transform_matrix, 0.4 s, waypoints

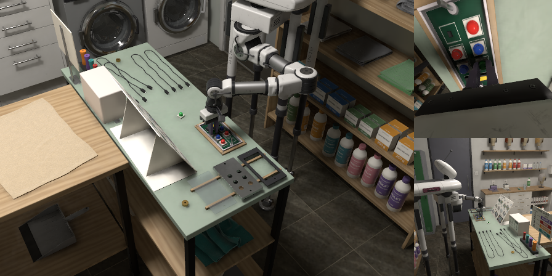R 587 78 26, -1 0 -100, 95 -32 0, 15. Base. Camera 1744 911 1287, -59 -44 -68, -61 79 2
matrix: 0.322 0.947 -0.007 0.587 0.947 -0.322 -0.004 0.078 -0.006 -0.005 -1.000 0.026; gripper: 0.015
base: 0.000 0.000 0.000

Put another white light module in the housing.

matrix: 0.322 0.947 -0.005 0.587 0.947 -0.322 -0.006 0.078 -0.007 -0.003 -1.000 0.028; gripper: 0.030
